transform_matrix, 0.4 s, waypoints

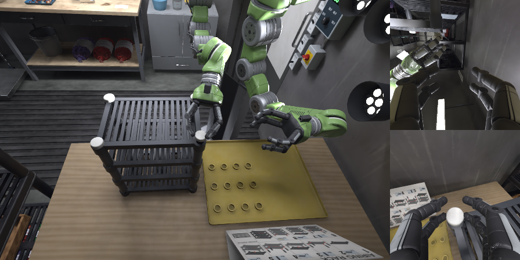R 517 403 463, 59 55 -59, 68 -73 -1, 28, tips 18 -22 147, 18 22 147, -18 23 147, -18 -24 147. L 391 522 512, 92 -37 9, 37 93 0, 62, tips 18 39 147, 18 -39 147, -18 -39 147, -18 39 147. Base. Camera 772 667 947, -40 -46 -79, -81 59 7
right matrix: 0.433 0.681 0.591 0.517 0.396 -0.732 0.554 0.403 0.810 -0.006 -0.587 0.463; gripper: 0.028; thumb: 0.018 -0.022 0.147; index: 0.018 0.022 0.147; middle: -0.018 0.023 0.147; ring: -0.018 -0.024 0.147
left matrix: 0.085 0.372 0.924 0.391 -0.039 0.928 -0.370 0.522 -0.996 -0.004 0.093 0.512; gripper: 0.062; thumb: 0.018 0.039 0.147; index: 0.018 -0.039 0.147; middle: -0.018 -0.039 0.147; ring: -0.018 0.039 0.147
base: 0.000 0.000 0.000

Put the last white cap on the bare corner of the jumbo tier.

right matrix: 0.432 0.681 0.591 0.517 0.398 -0.732 0.553 0.403 0.810 -0.004 -0.587 0.461; index: 0.018 0.022 0.146; middle: -0.018 0.008 0.143; ring: -0.018 -0.008 0.142
left matrix: 0.085 0.369 0.926 0.391 -0.032 0.930 -0.367 0.522 -0.996 0.002 0.091 0.512
